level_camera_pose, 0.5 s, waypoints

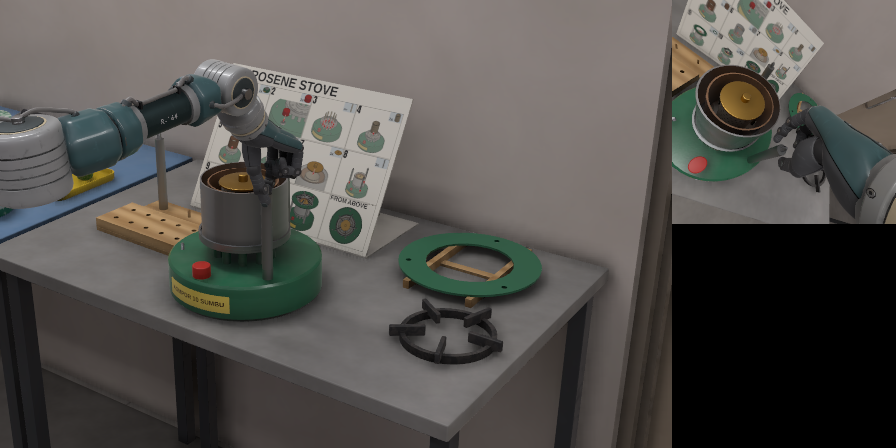R -101 625 1533, 0 100 -1, 60 1 80, 7, tips 4 30 124, 27 60 126, 7 44 69, -10 42 62, -21 40 56. Base. Camera 840, 0 40 91, 100 -1 0
R475656633500600499560501580007t500500500i500500500m500500500r500500500l500500500 B500500500

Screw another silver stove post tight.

R475656633500600499560501580000t511514499i495485496l501500499
